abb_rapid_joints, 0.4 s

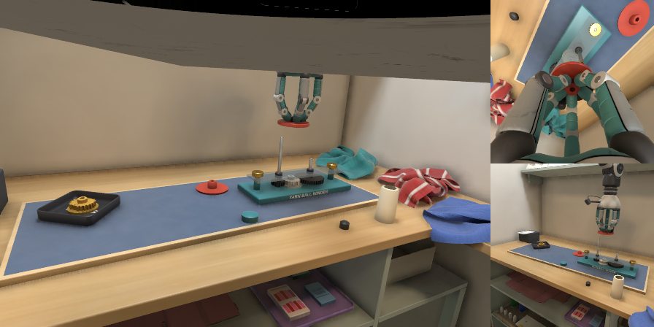R joints -1 49 79 0 52 -5, 696 8 205, 0 0 -100, 100 9 0, 17, tips 0 -16 147, 17 -5 147, 10 14 146, -10 13 147, -16 -4 147. Torso joints 861. Camera -28 181 289, 96 -8 -27, -7 -100 5
MoveAbsJ [-0.5,49.4,79.1,0.3,51.6,-5.0], vmax, fine, tool0;
g_MoveTo 17.0;
Set_thumb [0.0,-16.5,147.0];
Set_index [17.1,-4.9,147.0];
Set_middle [9.9,13.6,146.5];
Set_ring [-10.0,12.8,146.8];
Set_little [-15.6,-4.2,147.1];
Set_torso [861.2];

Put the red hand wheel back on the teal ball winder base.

MoveAbsJ [4.6,59.7,69.9,0.0,50.3,-9.9], vmax, fine, tool0;
g_MoveTo 2.2;
Set_thumb [0.0,-4.4,140.8];
Set_index [0.7,-0.4,137.0];
Set_middle [0.3,1.3,137.5];
Set_ring [1.0,0.8,137.7];
Set_little [1.4,-1.2,137.1];
